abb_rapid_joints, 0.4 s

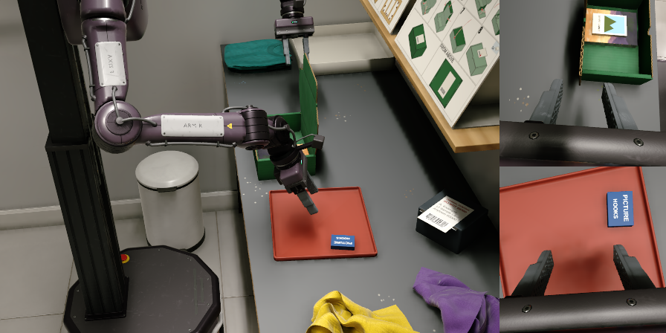R joints -2 45 -13 94 -38 -45 75, 500 -359 890, 45 -8 -89, -17 -98 0, 68. L joints 58 45 -69 75 -66 16 24, 540 153 1001, 1 -63 -78, -100 -1 0, 44. Torso joints 890. Base. Camera 276 -1600 1870, 5 82 -57, 100 -9 -4
T_ROB_R: MoveAbsJ [-2.0,44.9,-13.4,93.9,-38.2,-45.5,74.6], vmax, fine, tool0;
T_ROB_R: g_MoveTo 68.2;
T_ROB_L: MoveAbsJ [58.5,45.3,-69.0,74.7,-65.5,15.6,23.9], vmax, fine, tool0;
T_ROB_L: g_MoveTo 44.3;
Set_torso [890.0];
Set_base [0.0,0.0,0.0];

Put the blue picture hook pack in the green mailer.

T_ROB_R: MoveAbsJ [2.8,45.8,-11.1,81.7,-39.4,-38.4,70.1], vmax, fine, tool0;
T_ROB_L: MoveAbsJ [58.4,45.4,-69.0,74.8,-65.5,15.6,23.9], vmax, fine, tool0;
